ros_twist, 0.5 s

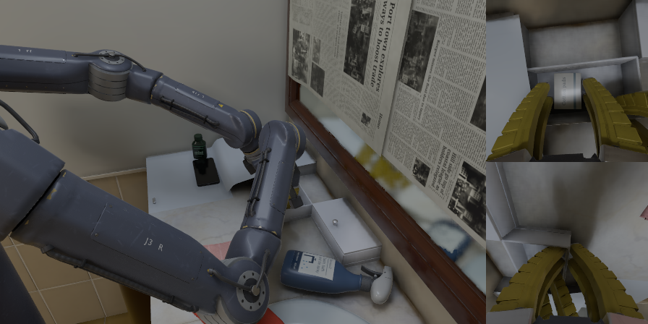R 606 -301 23, 14 16 -98, -80 60 -2, 2. L 690 -264 23, 37 -28 -88, -60 -80 0, 56. Camera -3 -722 647, 64 55 -54, 64 -77 -4

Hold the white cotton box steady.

right_twist: {linear: {x: 0.002, y: -0.001, z: -0.001}, angular: {x: 0.00, y: 0.00, z: 0.00}}
right_gripper: {position: 0.000}
left_twist: {linear: {x: -0.010, y: 0.009, z: 0.084}, angular: {x: 0.00, y: 0.00, z: 0.00}}
left_gripper: {position: 0.056}
